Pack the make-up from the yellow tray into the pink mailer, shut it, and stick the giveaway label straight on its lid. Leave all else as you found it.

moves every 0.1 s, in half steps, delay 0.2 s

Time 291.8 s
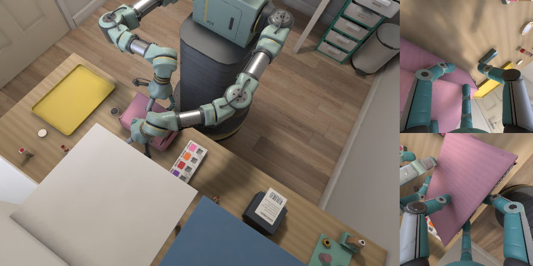C567 R474731373484596476552529581066t500458647i535521647m465520646e435688435 L453738344454587516434478428050t500533646i529484647m472484647e546687361

R503510503535500478500t500506499i494495499m505496499
R501514502533500478500t500508499i491494498m508495499
R501516502530500481500t500509498i491493497m509494498
R501516502524500483500
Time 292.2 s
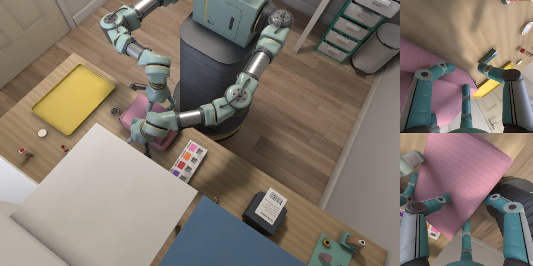C567 R475732374495600493554509584064t500458647i533521647m467521646e437688433 L453738344454587516434478428049t500533646i528484646m472483647e546687361

R501514502520500488500t500506499i498496499m502496499 Li500498500m500497500
Rt500502500i502498500m499498500
R502504501t500499501i504501501m496501501 Li500499500m500497500
Rt500495502i507504502m493503502 L503498503i501500500
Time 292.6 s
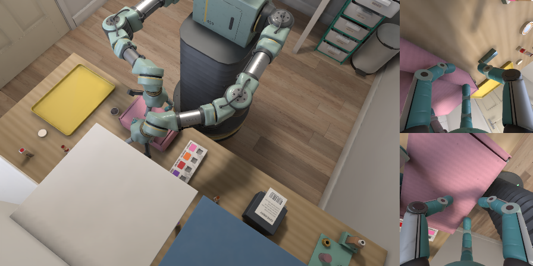C567 R475735374503600505554494584050t500465645i527516645m473517645e439688431 L453738344454587516434478428050t500533646i528483646m472483647e546687361

Rt500494502i506503501m494503501
Rt500493502
R502498501t500502501i496498500m504498500 L502496501t500496500i497502500m503501500
R502490501t500511500i490494500m510494500 L502488501t500495500i496503500m504502500
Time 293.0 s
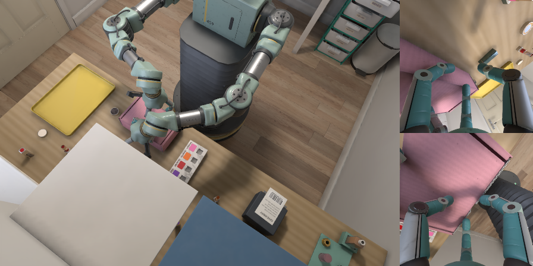C567 R475735374504600506554492584060t500463646i534520646m466519647e439688431 L453738345454587516434478428050t500533646i528483646m472483646e546687361

R503476503t500512500i490494500m510494500 L500476500t500495500m504502500
R502454506498498501500i490494500m510494500 L498452499t500495500i496503500m504503500
R500434506494496502500t500505500i496498500m505497500 L498434499t500496500i496502500m504503500
R491424507485490506500t500503500i496498500m504498500 L499422498t500499500i499501500m501501500
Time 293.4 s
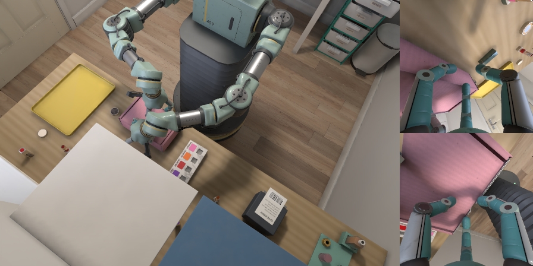C567 R475734374504600507554492584041t500473647i525515647m475514647e439686431 L453737344454587516434478428041t500528646i525486646m475485646e546686361

R483422505476484509500t500504498i496498498m504498498 L504420499498500501500t500494498i493504497m507505497
R468432503466480514500t500501500i498499500m501499500 L522440496490498507500t500499500i498501500m502501500
R454444500463476515500 L542462493479494514500t500495499i494504498m506504498
R446462499463476515500e461532538 L567482487469490521500t500502501i502499501m498499501e629498447
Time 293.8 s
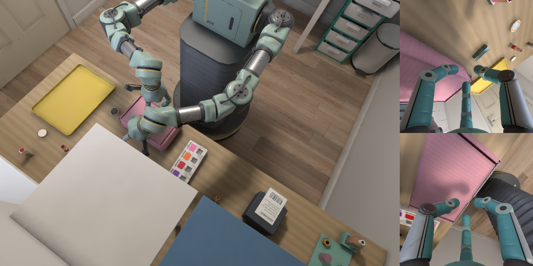C567 R474724375501600501551499586030t500477646i520512646m480512646e437680433 L453727344454587515434478428033t500524646i521488646m479488646e545681362

R443472497464478514500e465548537 L583490485462488529500i502499501m498499501e649506448
R441480496466478514500 L596492479458484535500
R434480496465478516500 L605494475454482542500
R432482496463476517500 L608494472451478549500
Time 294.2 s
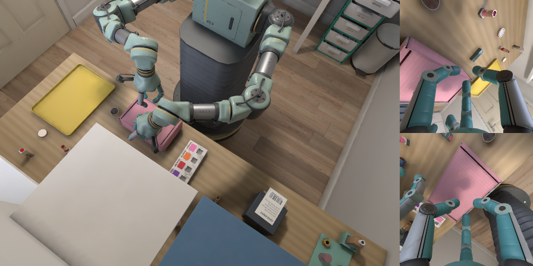C567 R465716374494597478537523590030t500477647i520512646m480511647e429684441 L462722340443582498442458430030t500523646i520489646m480489646e569679353

R437482497465478516500 L608494472453478555500
R451486497472482512500 L608494470457480560500
L611492467460484565500
L614492464464488566500
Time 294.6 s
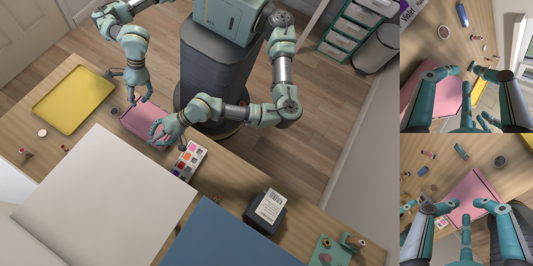C567 R454713372490590459523543588030t500477647i520512646m480511647e425694448 L479721334426561471465429439031t500524646i520488646m479488646e596690351

L616492461466492565500
R501498502 L616492461470496562500
L619492458471504558500
L625492457472512549500
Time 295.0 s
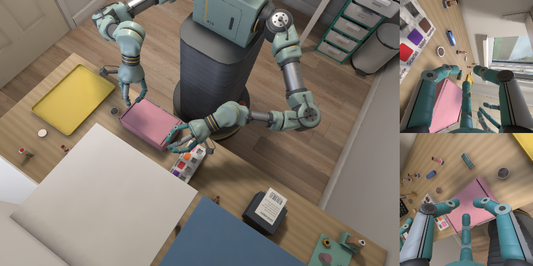C567 R452713372489588454519547586030t500477647i520512646m480511647e424696449 L496719328413524457498412453031t500524646i521488646m479488646e620709360

L632494453472524535500
L636496452476532519500
L638500451479538500500
L639500455485538483500
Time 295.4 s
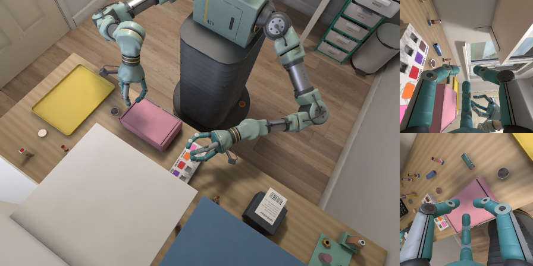C567 R452713372489588454519547586030t500477647i520512646m480511647e424696449 L515717321407495463519408465031t500524646i521488646m479488646e636721373

L640498459491534467500
L642494465496526457500
L645490470501514450500
L646490474502504448500
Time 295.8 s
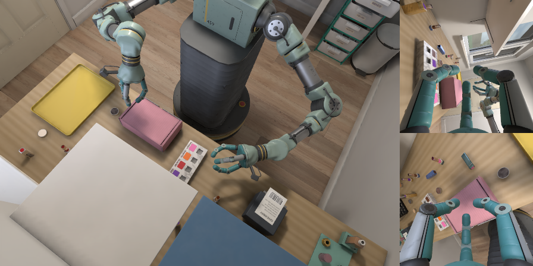C567 R452713372489588454519547586030t500477647i520512646m480511647e424696449 L537717313402501482504405470031t500524646i521488646m479488646e646707374

L645488476502494448500
L644488479501486452500
L642486479500480456500
L640486482497474461500
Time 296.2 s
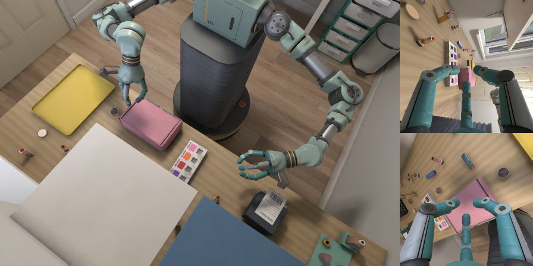C567 R452713372489588454519547586030t500477647i520512646m480511647e424696449 L558717309404526486480407470031t500524646i521488646m479488646e653695376

L638488480492466465500
L630490482487456468500
L612492485478450475500
L587492492474452482500
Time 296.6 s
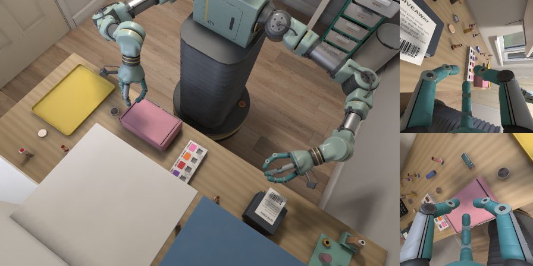C567 R452713372489588454519547586030t500477647i520512646m480511647e424696449 L583716304417548471462414467031t500524646i521488646m479488646e663682387

L551492498478466489500
hold
L507496502
hold
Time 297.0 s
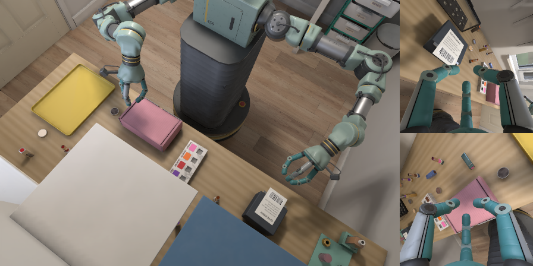C567 R452713372489588454519547586030t500477647i520512646m480511647e424696449 L597716301431550448461414468031t500524646i521488646m479488646e668674395

hold
hold
hold
R499496504
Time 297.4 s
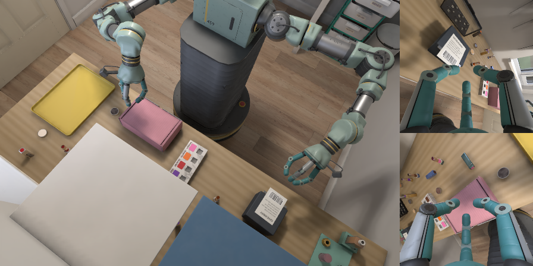C567 R452713372489588454519547586030t500477647i520512646m480511647e424696449 L598716301433550445461413468031t500524646i521488646m479488646e669673396

R498496507 L497494503
hold
hold
hold
hold
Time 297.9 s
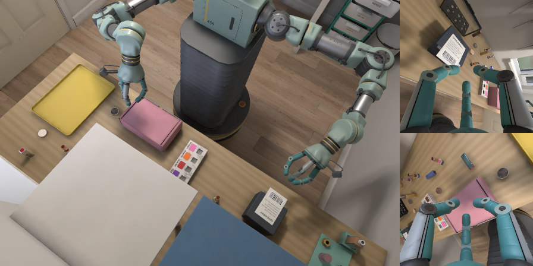C567 R451713372489588454519547586030t500477647i520512646m480511647e424696450 L598715301433550445461413468031t500524646i521488646m479488646e669673396

L499518490500506500500
L499542475500512500500
L499570465500518500500
L496582464500518500500
L494586472500514500500
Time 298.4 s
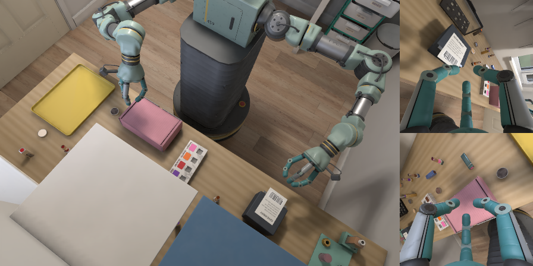C567 R451713372489588454519547586030t500477647i520512646m480511647e424696450 L597721298430550448460413470031t500524646i521488646m479488646e667678392

L493580483
L491564490
L489546491
L486526487
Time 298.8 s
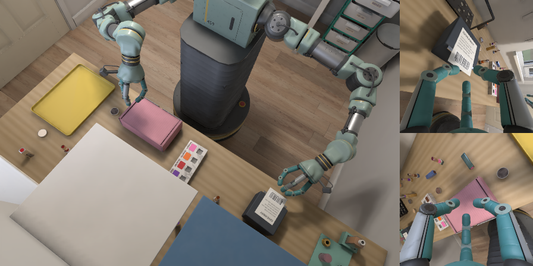C567 R451713372489588454519547586030t500477647i520512646m480511647e424696450 L596734294427550453458413473031t500524646i521488646m479488646e663684386

L483512484
L483502482
L484496486
L489496491
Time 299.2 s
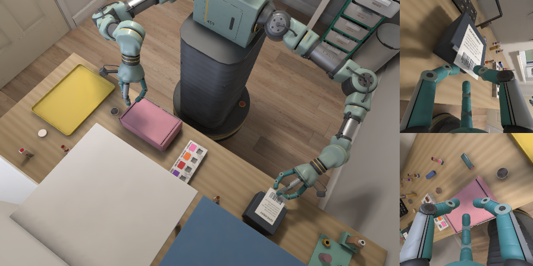C567 R451713372489588454519547586030t500477647i520512646m480511647e424696450 L594738291427550453458413473031t500524646i521488646m479488646e660688383

hold
L498496501
Lt500496500i497502500m503502500
Lm504502500
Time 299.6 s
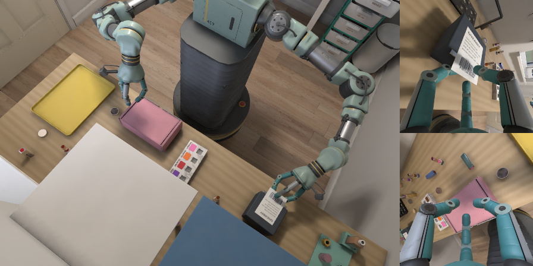C567 R451713372489588454519547586030t500477647i520512646m480511647e424696450 L593738290427550453458413473031t500524646i521488646m479488646e659689382

R499498502 Lt500495500i496502500
Lt500495500i496502500m504502500
Lt500495500i496502500m504502500
Lt500495500i496502500m504502500
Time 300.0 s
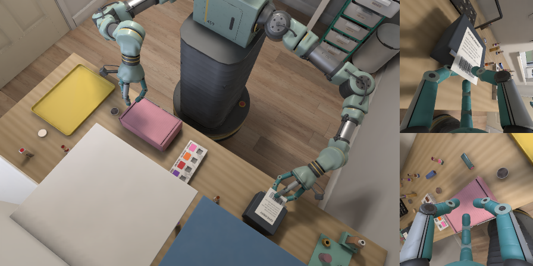C567 R451713372489588454519547586030t500477647i520512646m480511647e424696450 L592738290427550453458413473022t500518646i517490646m483490646e659689382

Lt500495500i496502500m504502500
Lt500495500i496502500m504502500
Lt500495500i496502500m504502500
Lt500501500i496502500m504502500
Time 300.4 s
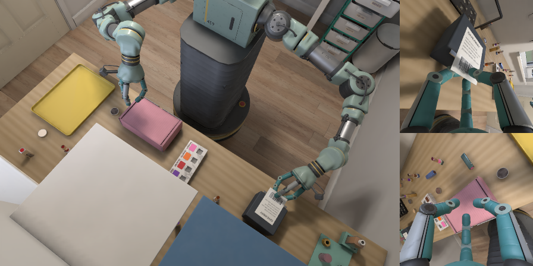C567 R451713372489588454519547586030t500477647i520512646m480511647e424696450 L592738290427550453458413473011t500512647i512493646m488493646e659689382

Lt500501500i496503500m504503500
Li496503500m504503500
Li495503500m505503500
Lt500498499i498501499m501501499
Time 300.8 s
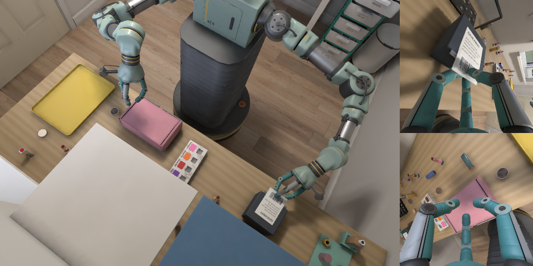C567 R451713372489588454519547586030t500477647i520512646m480511647e424696450 L593738290427550453458413473005t500513647i508495647m492495647e659689382

Lt500494497i494503496m506503496
Lt500493497i493504495m507504495
hold
L501488504
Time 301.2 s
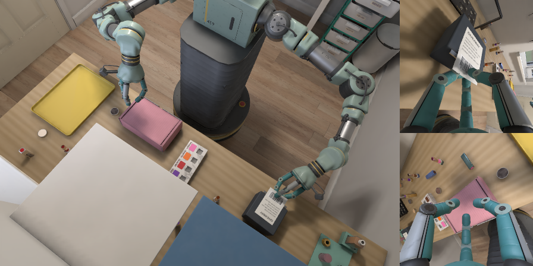C567 R451713372489588454519547586030t500477647i520512646m480511647e424696450 L592738290427550453458413473002t500511646i506496646m494496646e659689382

L501476504
L501456504
L501436504
L501414504t500494497i492504496m507504496
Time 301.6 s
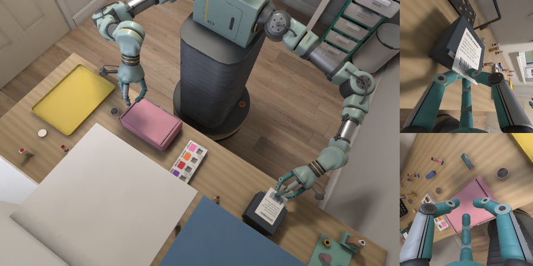C567 R451713372489588454519547586030t500477647i520512646m480511647e424696450 L592736290427550453458413472001t500511646i506496646m494497646e659688382

L501400504t500494497i492505495m508504495
L499402502t500493496i490505494m510505494
L501412502t500492496i489506494m511506494
L499440502t500491496i488506493m511506493
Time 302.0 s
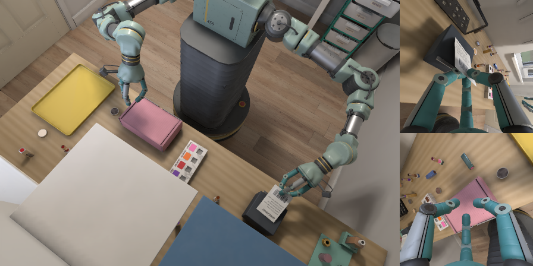C567 R451713372489588454519547586030t500477647i520512646m480511647e424696450 L593722290428550453458413473000t500510646i506497646m494497646e661685384

L499466502t500490495i488507492m512507492
Li487507492m513507492
hold
hold
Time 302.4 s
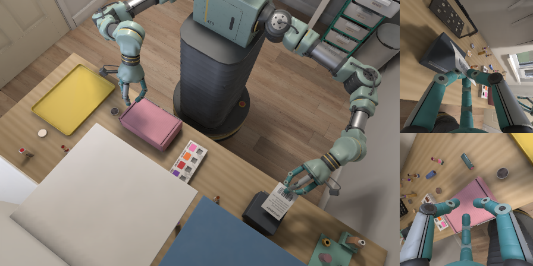C567 R451713372489588454519547586030t500477647i520512646m480511647e424696450 L593715290428550453458413472000t500509646i506497646m494497646e661683384

hold
hold
L483496513495506505500
L465498522493514512500
